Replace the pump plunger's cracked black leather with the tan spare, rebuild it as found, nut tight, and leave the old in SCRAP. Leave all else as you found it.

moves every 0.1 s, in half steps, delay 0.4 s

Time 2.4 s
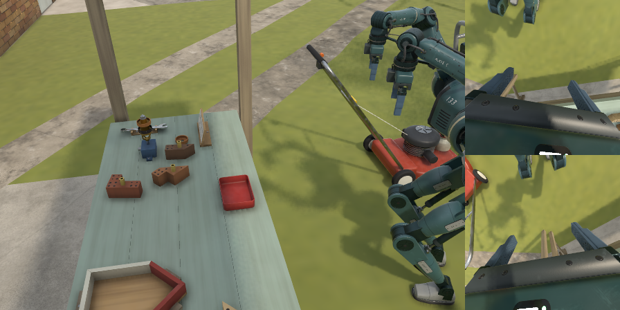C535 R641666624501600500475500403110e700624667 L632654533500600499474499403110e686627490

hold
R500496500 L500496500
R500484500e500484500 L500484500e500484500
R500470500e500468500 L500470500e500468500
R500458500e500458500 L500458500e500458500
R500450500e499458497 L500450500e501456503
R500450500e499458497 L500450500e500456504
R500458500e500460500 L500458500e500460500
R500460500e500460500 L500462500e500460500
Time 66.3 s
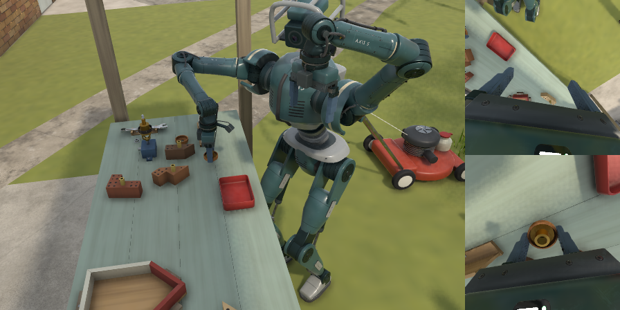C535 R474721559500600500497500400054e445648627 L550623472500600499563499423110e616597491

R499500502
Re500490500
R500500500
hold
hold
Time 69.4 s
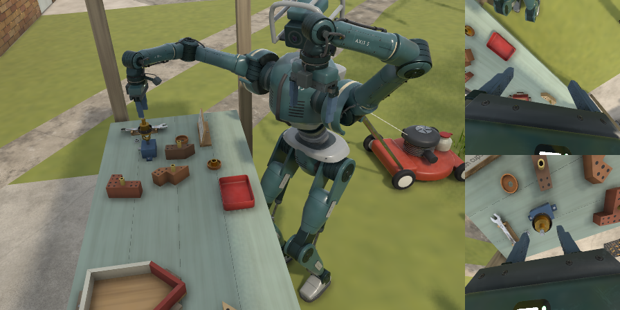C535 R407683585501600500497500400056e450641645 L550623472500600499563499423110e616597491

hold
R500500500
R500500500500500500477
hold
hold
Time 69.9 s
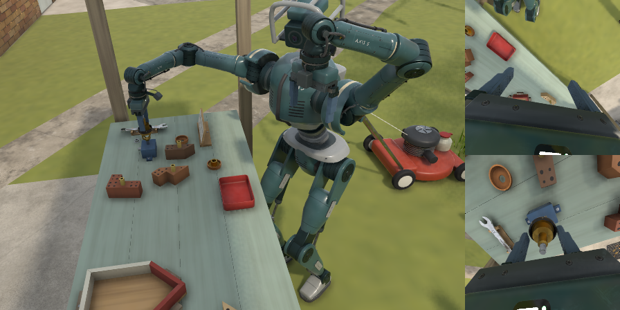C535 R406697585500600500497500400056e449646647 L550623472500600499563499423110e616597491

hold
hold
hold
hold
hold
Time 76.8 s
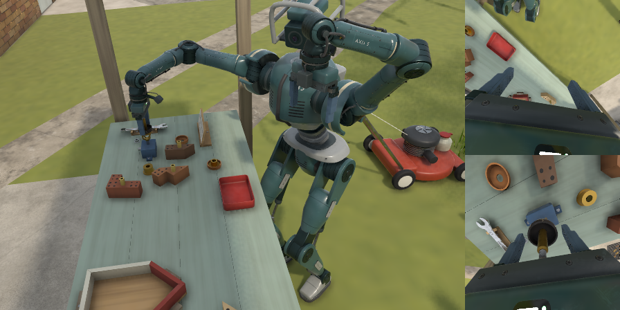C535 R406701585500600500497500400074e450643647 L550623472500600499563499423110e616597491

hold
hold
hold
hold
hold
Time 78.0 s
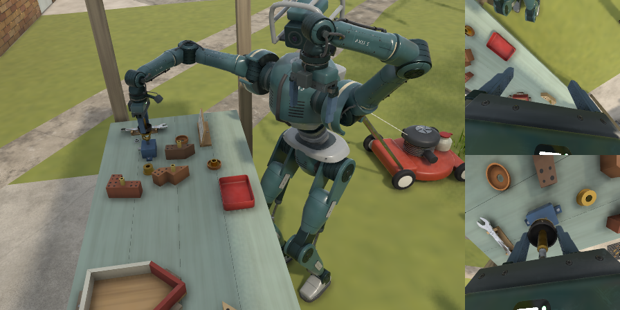C535 R406698585500600500497500400053e450643647 L550623472500600499563499423110e616597491

R509448494
R518454485
R541472467
R562492449e502484489
R576506437e499486483
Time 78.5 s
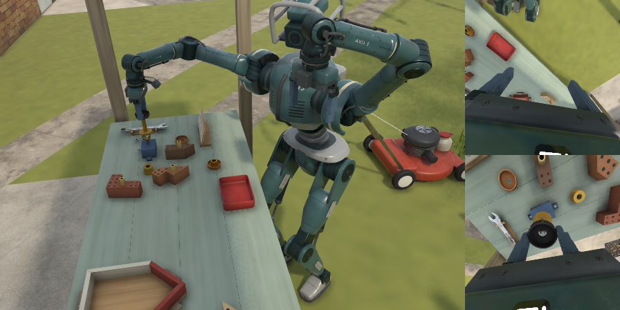C535 R406683585500600500497500400053e450638645 L550623472500600499563499423110e616597491

R580516434e497490477
R581524432498500499500e496494472
R583528434e495496466
R582530435e495494459
R580530434
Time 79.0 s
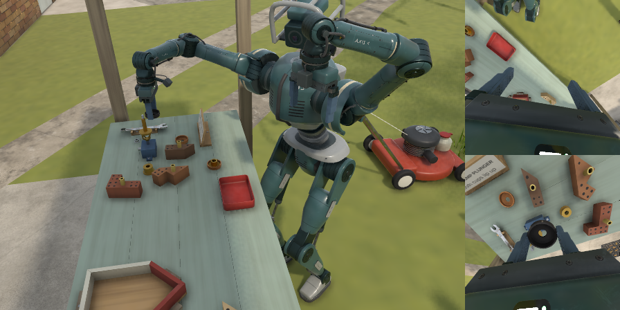C535 R421679573499600501497501400053e450634642 L550623472500600499563499423110e616597491

R580532434
R579534436
R579534436
R579536436e504496428
R579536436e508496425
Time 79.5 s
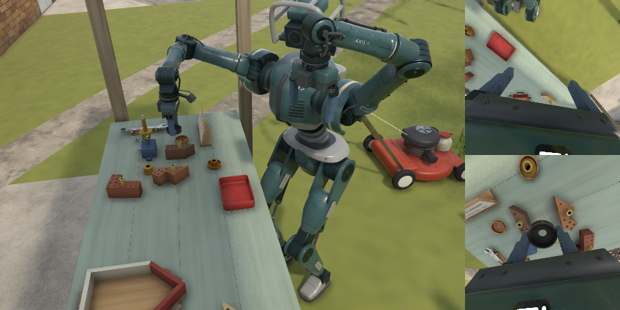C535 R444687555500600500497500400053e449632632 L550623472500600499563499423110e616597491

R579536436e512502423
R579536436e517506419
R579536436e521510416
R579538436e525512417
R578538438e531514418
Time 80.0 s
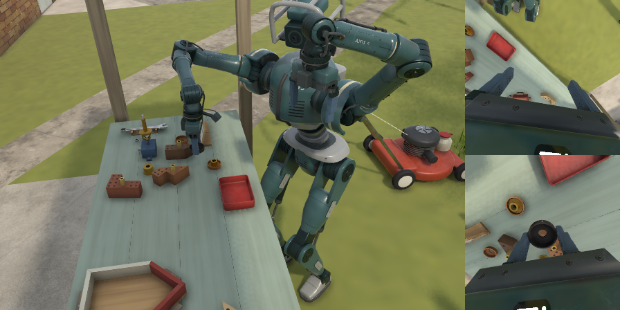C535 R466696538500600501497501400053e450632613 L550623472500600499563499423110e616597491

R574538440e536516421
R568536446
R552528457
R537518471
R518508485
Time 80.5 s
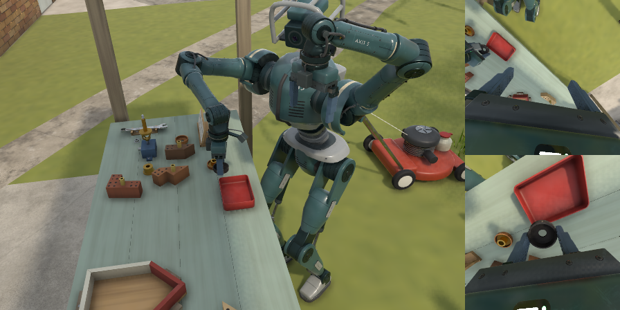C535 R487707521500600501497501400053e456635590 L550623472500600499563499423110e616597491

hold
hold
R500500500
hold
hold
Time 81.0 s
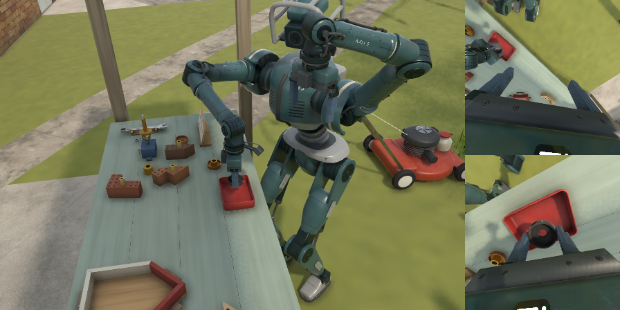C535 R498712512500600500497500400053e464638577 L550623472500600499563499423110e616597491

R500516500
R500532500
R500540500
R500538500
R500536500
R500534500
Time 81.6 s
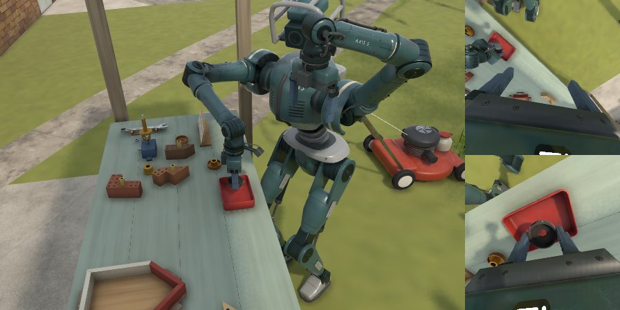C535 R498715512500600500497500400053e464639576 L550623472500600499563499423110e616597491

R500530500
R499526502
R499514502
R498504499500500500513
hold
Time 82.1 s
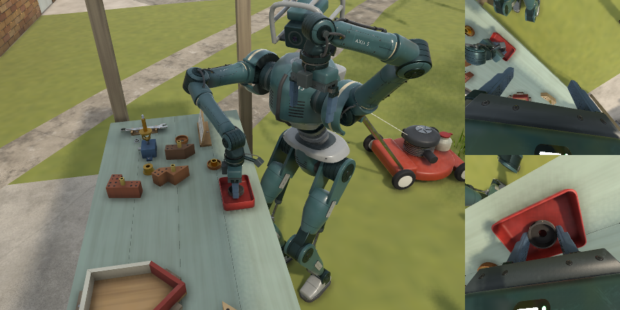C535 R498725512500600500497500400053e464645575 L550623472500600499563499423110e616597491

R500500500
hold
hold
R500500500
hold
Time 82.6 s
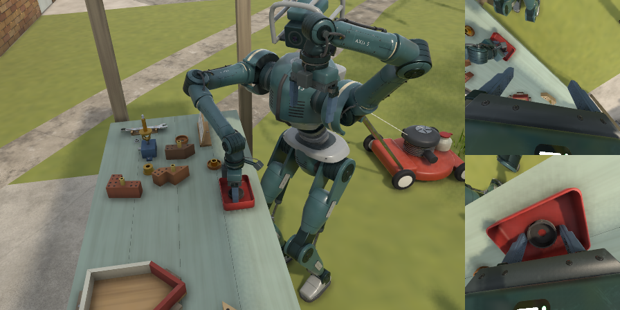C535 R498727512500600500497500400066e464647574 L550623472500600499563499423110e616597491

hold
R500478500
R499452502
R492436509
R481432519500500500508
R463432538e476456551
R446436554e467458569
R438444563e465468580
R436450566e467476585
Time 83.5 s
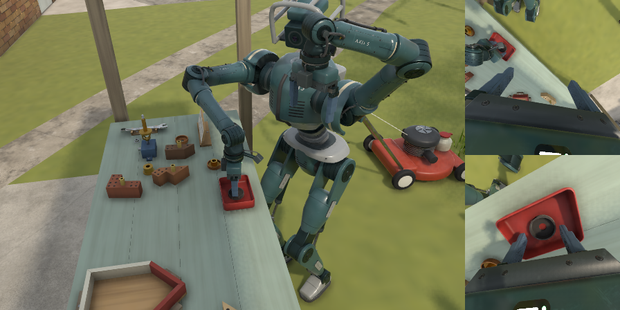C535 R497719513500600500497500400066e463642577 L550623472500600499563499423110e616597491

R433454567e471484585
R432458569e476486589
R431462570e482490587
R431464570e486494588
R431466570e492496586
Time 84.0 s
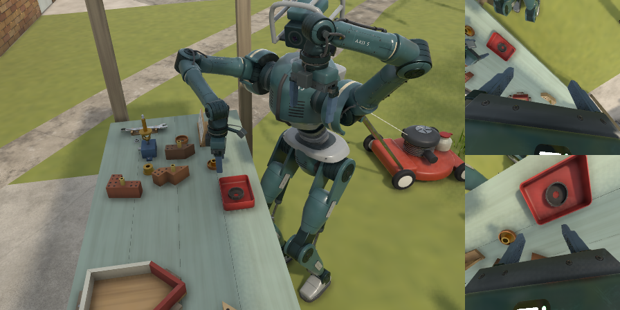C535 R483702527500600500497500400074e454633596 L550623472500600499563499423110e616597491

R428468571
R428470571
R428470571
R429472574
R429476574
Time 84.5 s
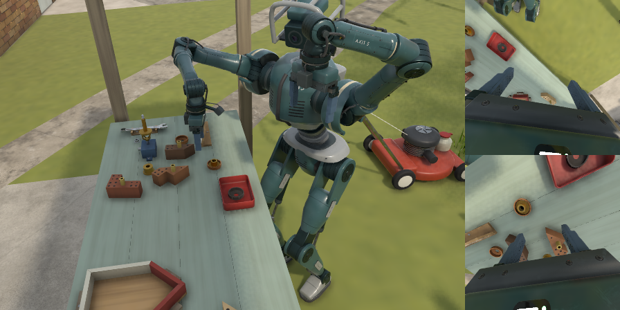C535 R464691546500600500497500400074e450630620 L550623472500600499563499423110e616597491

R427478573e512510561
R427480573e513508555
R426482574
R426484574
R426488574
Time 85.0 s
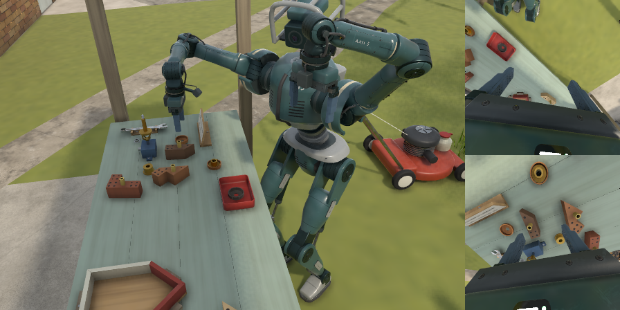C535 R444684566500600499497499400074e450634641 L550623472500600499563499423110e616597491

R428490575
R428494575
R426500574e507506519
R426508574
R427514573502500501500
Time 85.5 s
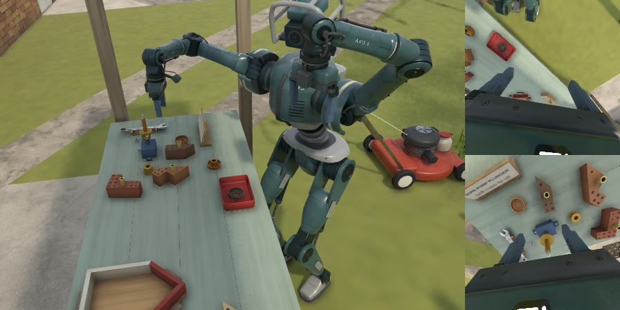C535 R424679586500600499497499400074e454638654 L550623472500600499563499423110e616597491

R430526572
R433538567
R445556555
R461568541
R476560523
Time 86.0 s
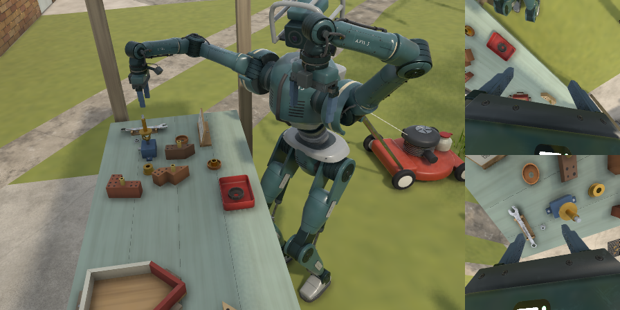C535 R404680606501600500497500400074e455641659 L550623472500600499563499423110e616597491

R489544510
R498524503
R500508500
hold
hold
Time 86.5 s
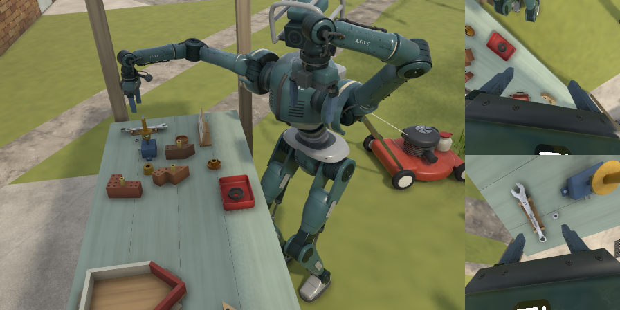C535 R391693619501600500497500400074e454646660 L550623472500600499563499423110e616597491

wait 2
B498503500
B495509499
B491515499
B488521499
B485526499
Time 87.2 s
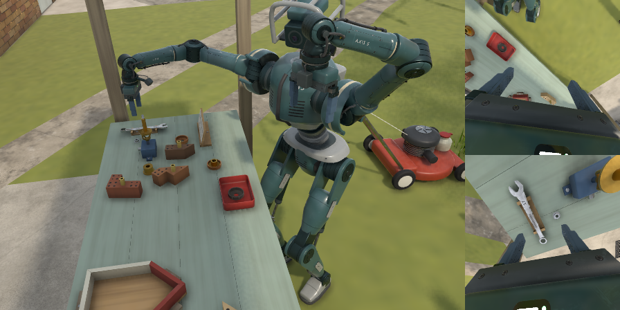C535 R391697620500600500497500400074e454647660 L550623472500600499563499423110e616597491

B483529498
B481532498
B480534498
B480535498
B480535498
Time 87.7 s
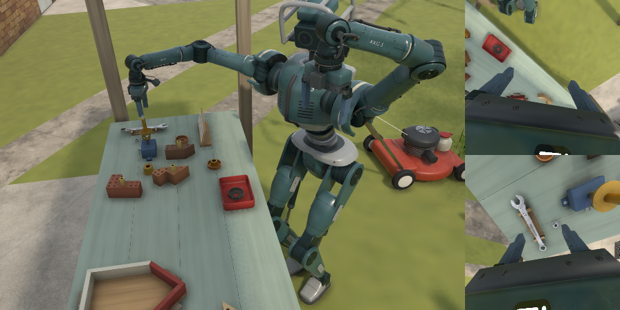C535 R400697617500600500496500400074e464647657 L559623468500600499563499422110e626597487

B481534498
B482531498
B484527498
B487522499
B490517499
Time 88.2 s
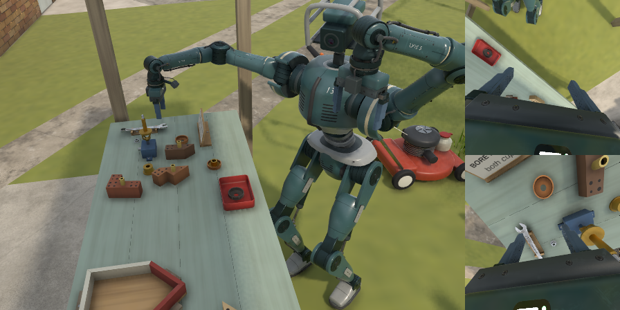C535 R421697611500600500496500400074e485647650 L578623461500600499562499422110e645597479

B493511500
B497506500
hold
hold
hold
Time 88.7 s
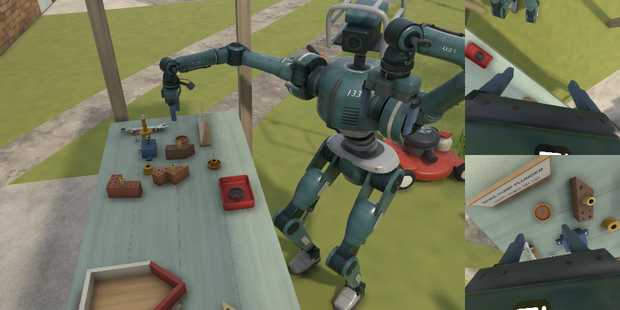C535 R436697606500600500495500400074e500647645 L593623455500600499562499422110e659597473

hold
hold
hold
hold
hold
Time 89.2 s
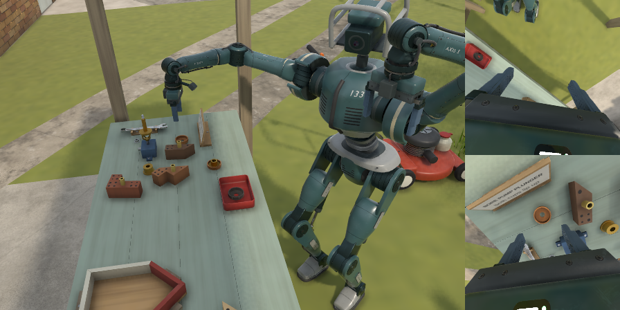C535 R437697605500600500495500400074e502647644 L594623454500600499562499422110e661597472

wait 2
R500524500
R502550501
R502576501
R501590498
R501596498
R502588501
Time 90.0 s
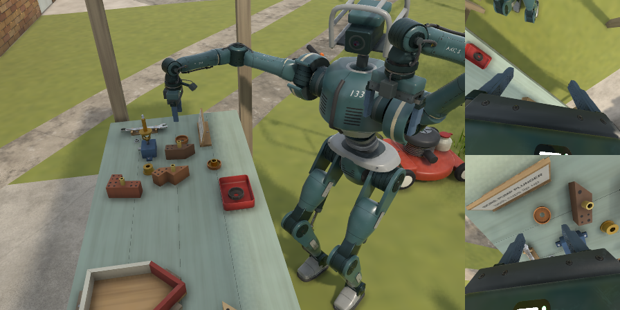C535 R438699605500600500495500400074e502647644 L594623454500600499562499422110e661597472

R502568501
R500546500
R500524500
hold
R500500500
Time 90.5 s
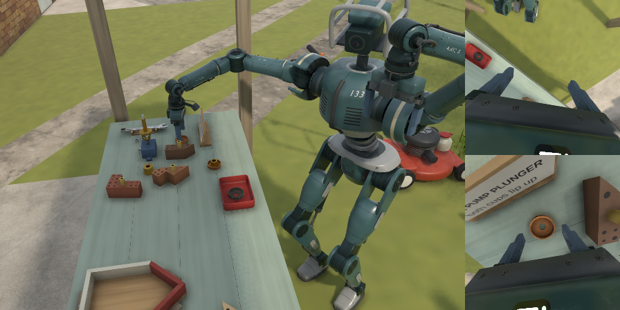C535 R438722605500600500495500400074e501654644 L594623454500600499562499422110e661597472

R500498500500500500477
hold
R500500500
hold
hold
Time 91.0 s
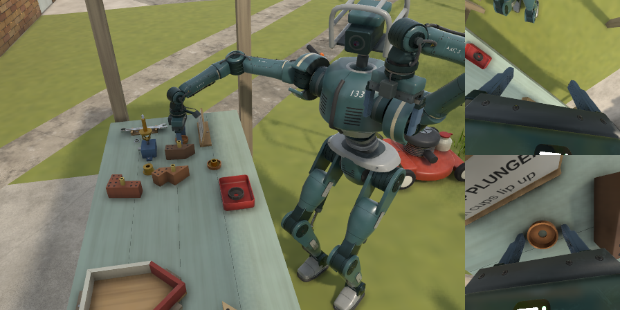C535 R438729605500600500495500400074e501656643 L594623454500600499562499422110e661597472

hold
hold
hold
R500478500
R501452498
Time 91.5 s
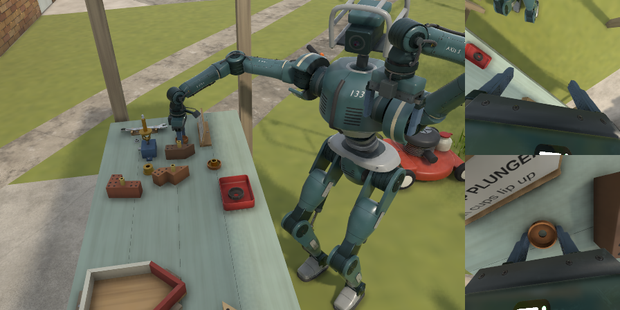C535 R438728605500600500495500400053e501656643 L594623454500600499562499422110e661597472

R504426486e506476506
R508410475e503472502
R516406463e500470496
R519410453
R523414444
R526418438
R526422434
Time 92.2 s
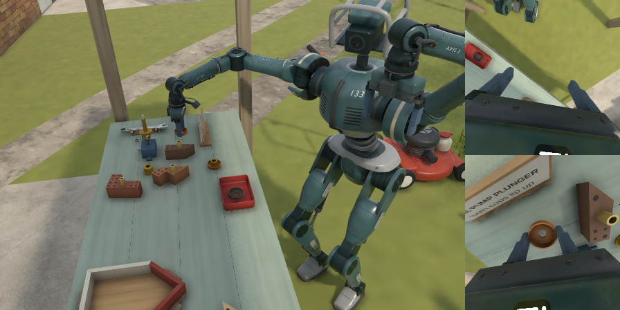C535 R439714603500600500495500400053e501651644 L594623454500600499562499422110e661597472

R528426431
R528434431
R527442432
R522456448
R515470464e499478478
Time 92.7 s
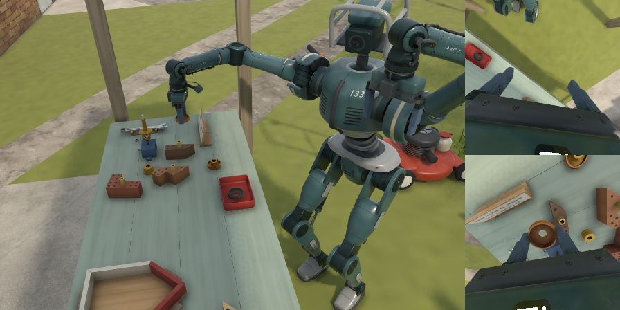C535 R446690587500600500495500400053e500644639 L594623454500600499562499422110e661597472

R506486483
R501496494
hold
hold
hold
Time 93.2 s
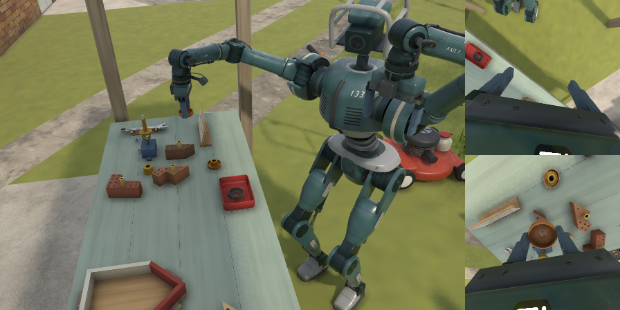C535 R452676572500600500495500400053e498637630 L594623454500600499562499422110e661597472

B502497500
B506491500
B510484501
B513479501
B516474501
B518471502
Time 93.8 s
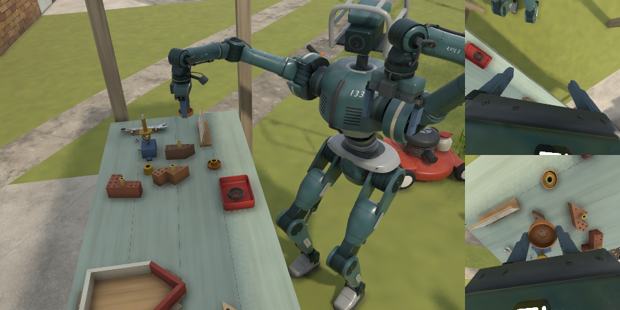C535 R452675572500600500495500400053e497636629 L594623455500600499562500422110e660597473

B520468502
B522466502
B522465502
B521466502
B520468501
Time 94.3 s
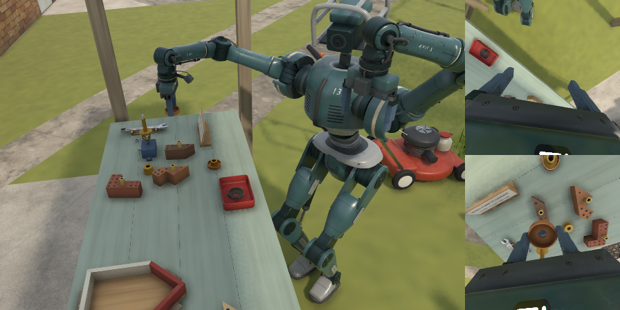C535 R437676576500600500496500400053e484636634 L579623460500600499562499422110e648597477

B519470501
B516474501
B513479501
B509485501
B506491501
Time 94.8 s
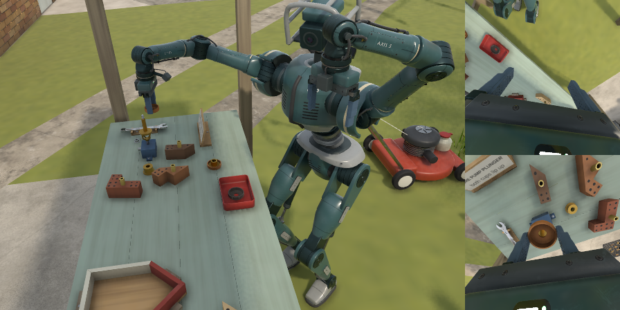C535 R416676582500600500496500400053e463636640 L559623467500600499563499422110e627597485

hold
hold
hold
hold
hold
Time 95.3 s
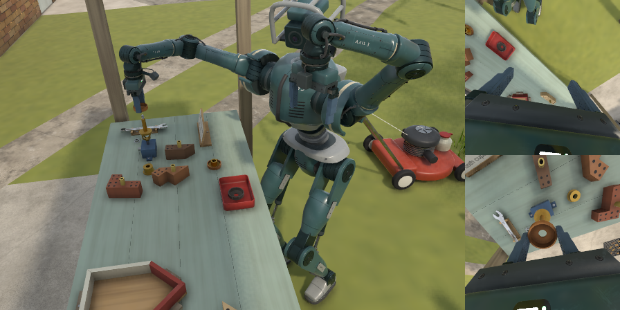C535 R406676585500600500497500400053e451636643 L549623470500600499563499422110e616597489

R499512502
R499524502
R499530502
R499530502
R499528502
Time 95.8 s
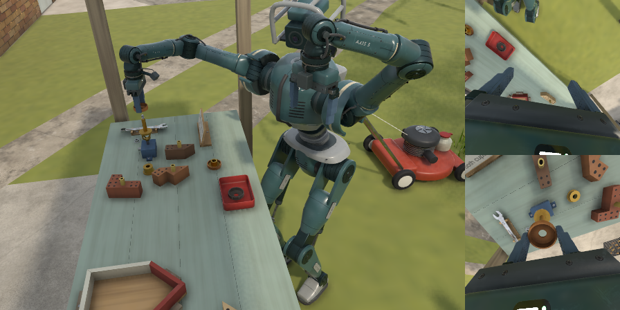C535 R406676585500600500497500400053e451636643 L550623470500600499563499422110e616597489

R500528500
R500528500
R500530500
R500534500
R500540500
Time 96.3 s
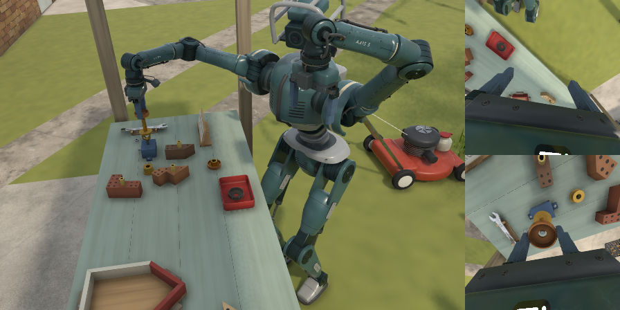C535 R406684585500600500497500400053e450639645 L550623470500600499563499422110e616597489

R500540500
R500538500
R500536500
R500532500
R500518500
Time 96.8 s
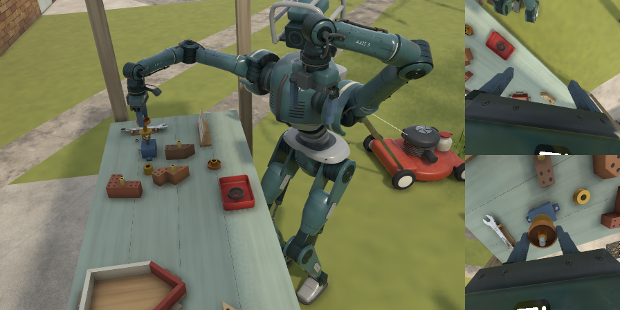C535 R406692585500600500497500400053e450642646 L550623470500600499563499422110e616597489

R500506500500500500514
hold
hold
hold
hold
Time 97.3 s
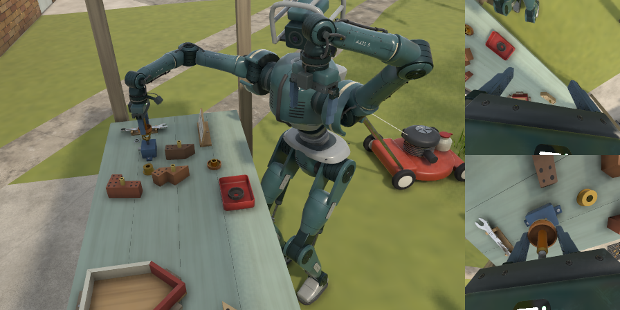C535 R406701585500600500497500400053e450645646 L550623470500600499563499422110e616597489

hold
R500478500
R500454500
R500438500e506474499
R500428500
R500418496500502500500
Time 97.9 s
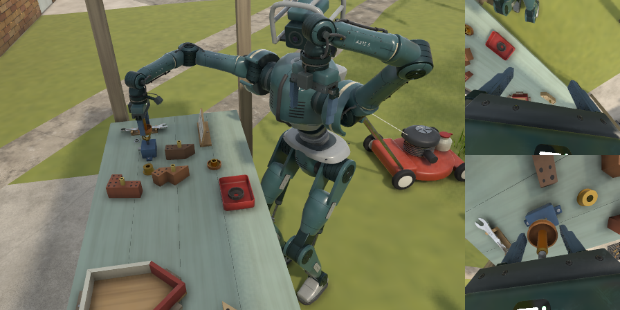C535 R406700585500600500497500400067e450645646 L550623470500600499563499422110e616597489

R502414489500506500489
R505422477500508500500
R506442464500510500500
R509480447500512500500
R511516436500514500500
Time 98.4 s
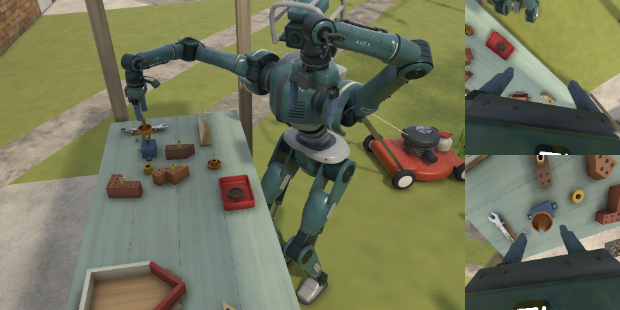C535 R406681585500600500495500400067e450639645 L550623470500600499563499422110e616597489

R511548432500516500500
R510568434500518500500e491512457
R510580438500518500500e492516460
R508584444500518500500
R508590453500518500500
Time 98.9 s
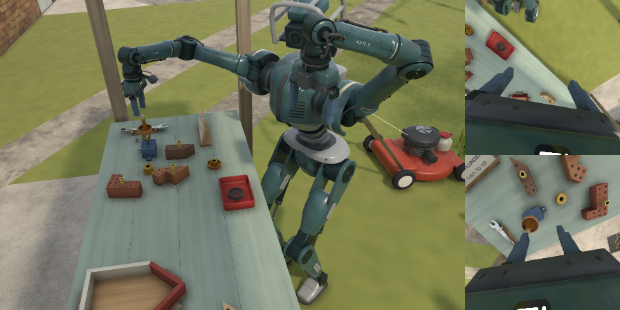C535 R408674572500600500484500401056e449634634 L550623470500600499563499422110e616597489

R506592459499516502500
R505590468499514502500
R503582476498510499500
R501564487498506499500
R500544496
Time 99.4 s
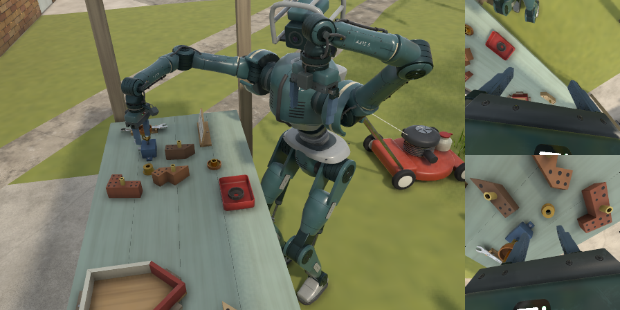C535 R411697557500600501468501405056e447640623 L550623470500600499563499422110e616597489

R501522498
hold
R500500500
hold
hold
